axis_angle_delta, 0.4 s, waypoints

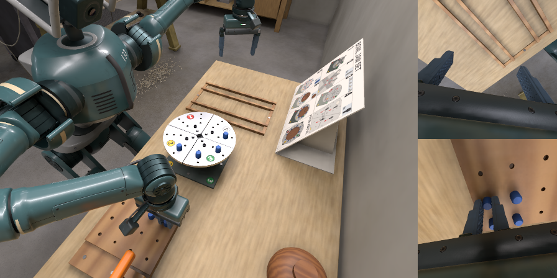R 425 -246 42, 0 0 -100, -100 0 0, 15. L 380 349 203, 0 1 -100, -84 -54 -1, 106. Base. Camera 592 -429 617, -24 62 -75, 91 41 5

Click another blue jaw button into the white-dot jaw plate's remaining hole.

right position: 0.0 0.0 0.9; rotation: 0.16 0.05 0.99 0.4; gripper: 0.0
left position: 0.0 -0.1 0.0
base: 0.0 0.0 0.0
